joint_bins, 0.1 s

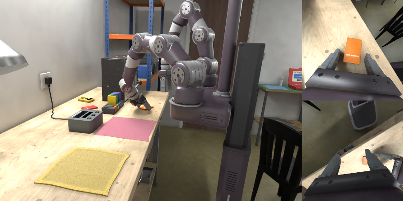R joints 14 12 11 133 -1 29 -6, 300 -253 281, -9 1 -100, 13 99 0, 76. L joints -26 51 23 79 75 46 36, 412 -159 172, -18 -69 -70, -96 27 -1, 76. Torso joints 774. Base. Camera -132 966 562, 39 -88 -27, -91 -41 4

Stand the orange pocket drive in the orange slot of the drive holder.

128 128 128 128 128 128 128 206 128 128 128 128 128 128 128 97 128 128 128 128
